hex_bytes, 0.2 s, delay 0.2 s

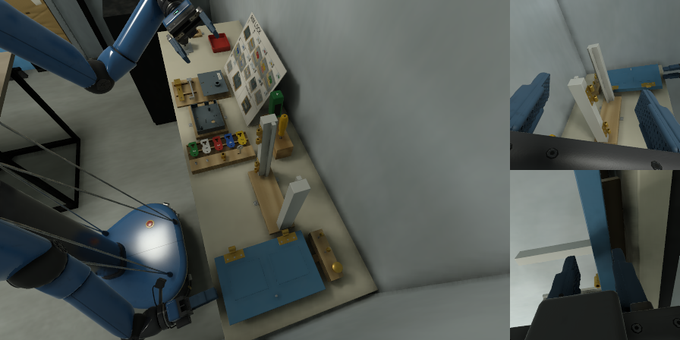R -99 818 48, 92 0 39, 0 100 0, 38. L -138 413 633, 54 18 -82, -78 46 -42, 94. Base. Camera 862, 3 86 50, 100 -3 0

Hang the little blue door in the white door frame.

7F38068CF800800800993800800800800800800000800800800
